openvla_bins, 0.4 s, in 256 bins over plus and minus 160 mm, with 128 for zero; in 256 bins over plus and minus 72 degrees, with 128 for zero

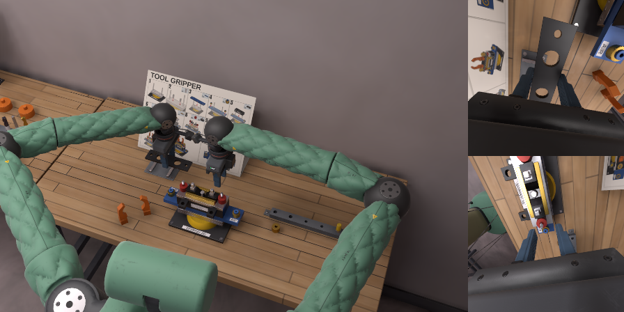R -43 70 1760, -1 68 74, 35 -69 63, 34. L -228 12 1960, 0 67 74, -37 69 -62, 43. Base. Camera 1566, 0 -68 -74

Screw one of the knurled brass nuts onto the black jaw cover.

201 113 138 128 125 126 105 162 129 65 128 128 128 78 128 128 128
